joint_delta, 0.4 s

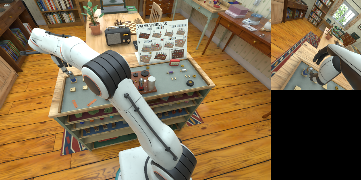R joints -38 39 63 -45 58 36, 722 427 136, 1 0 -100, 100 -1 1, 48, tips 21 32 177, 34 101 178, 9 101 178, -14 57 94, -31 56 85. Torso joints 461. Base. Camera 16 141 672, 62 -14 -77, -23 -97 0

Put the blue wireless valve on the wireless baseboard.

R499507519496474527500t500500500r500500500l500500500 B500500500
